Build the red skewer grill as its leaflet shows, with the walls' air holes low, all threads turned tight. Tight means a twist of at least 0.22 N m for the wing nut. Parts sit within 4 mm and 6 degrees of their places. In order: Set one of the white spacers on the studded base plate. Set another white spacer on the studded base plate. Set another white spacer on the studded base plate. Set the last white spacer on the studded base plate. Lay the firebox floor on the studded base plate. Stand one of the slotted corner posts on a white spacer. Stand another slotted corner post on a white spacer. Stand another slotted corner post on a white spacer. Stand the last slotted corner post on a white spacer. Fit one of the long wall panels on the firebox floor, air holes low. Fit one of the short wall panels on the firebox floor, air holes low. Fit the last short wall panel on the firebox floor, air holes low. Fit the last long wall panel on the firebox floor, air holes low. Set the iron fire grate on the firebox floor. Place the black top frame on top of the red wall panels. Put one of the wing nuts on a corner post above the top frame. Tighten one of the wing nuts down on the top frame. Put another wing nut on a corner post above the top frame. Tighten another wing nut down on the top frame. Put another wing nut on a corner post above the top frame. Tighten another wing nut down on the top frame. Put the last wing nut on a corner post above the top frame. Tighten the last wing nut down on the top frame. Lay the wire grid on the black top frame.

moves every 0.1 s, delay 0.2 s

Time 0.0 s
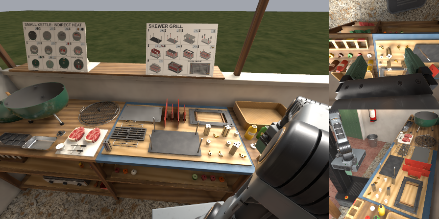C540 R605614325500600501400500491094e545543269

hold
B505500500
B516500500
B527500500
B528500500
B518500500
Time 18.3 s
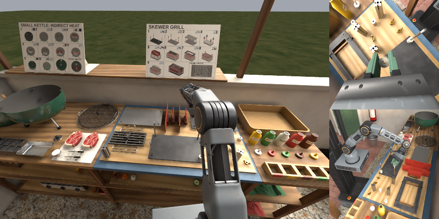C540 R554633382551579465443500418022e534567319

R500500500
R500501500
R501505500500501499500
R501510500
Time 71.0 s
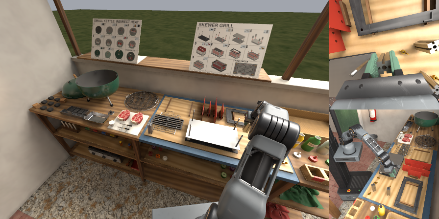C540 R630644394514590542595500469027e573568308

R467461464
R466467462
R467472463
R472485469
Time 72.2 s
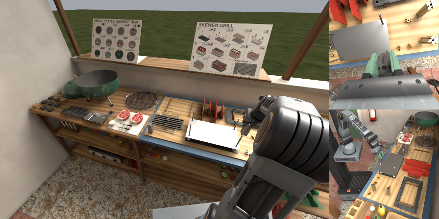C540 R606622367514590542595500470027e553546283

R500511500
R500517500
R500526500
R500534500
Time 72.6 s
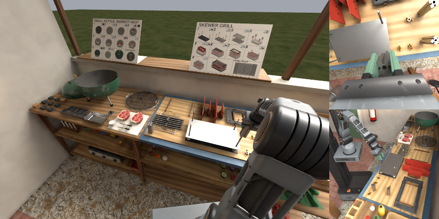C540 R606627367514590542595500469027e554547285

R500538499
R500537499
R500531499
R500521500
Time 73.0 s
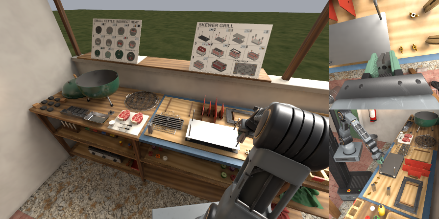C540 R606642367513590542595500469027e558550290

R500513499
R500506499
R500502500500500500516
R500500500
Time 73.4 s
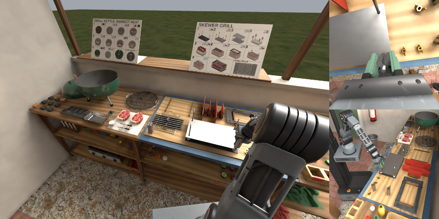C540 R606651367514590542595500469027e560552293

hold
hold
hold
hold
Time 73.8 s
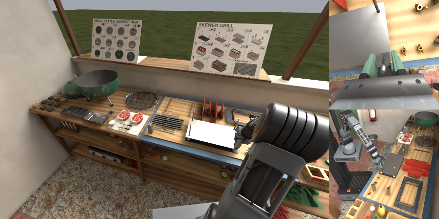C540 R606651367514590542595500469043e560552293

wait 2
R498489495
R498477490
R502466488501499500500
R510463491502497501506
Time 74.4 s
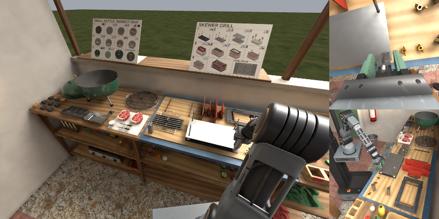C540 R605648366513590542595500470043e558550290

R527470502503495500500
R543482514505493500500
R552495523506492500500
R553503526506492500500
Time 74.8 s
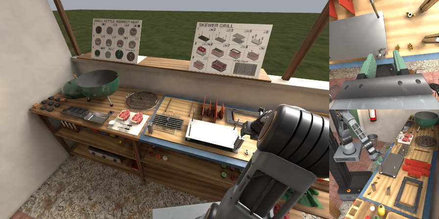C539 R614634365511588546597501475043e561550287

R552508528507492499500
R551511528507493499500
R551514528507493498500
R550517528507493498500
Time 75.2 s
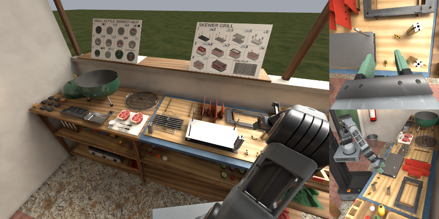C540 R636635375505584555599502487049e577563297

R545520527506494499500
R541521525505495499500
R531522519505496498500
R521523513504497499500
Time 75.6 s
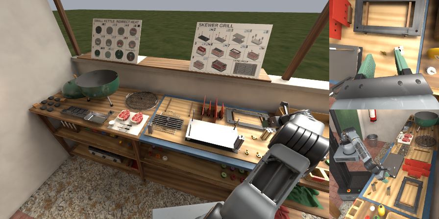C540 R656643387500579562600502497049e593587305

R511516507
hold
hold
hold
